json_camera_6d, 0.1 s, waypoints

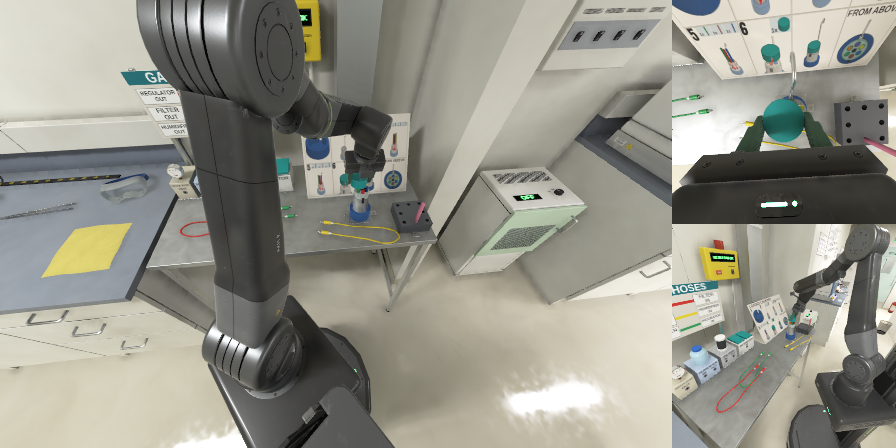R 76 -147 730, -4 33 94, 99 -8 7, 54. Base. Camera 664, 0 -63 -78
{"arm": {"position": [0.076, -0.147, 0.730], "rotation": [-0.097, -0.942, 0.323, 0.994, -0.078, 0.070], "gripper": 0.054}, "base": [0.000, 0.000, 0.000]}

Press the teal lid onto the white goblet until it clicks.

{"arm": {"position": [0.091, -0.140, 0.745], "rotation": [-0.098, -0.941, 0.323, 0.995, -0.082, 0.062], "gripper": 0.045}, "base": [0.000, 0.000, 0.000]}
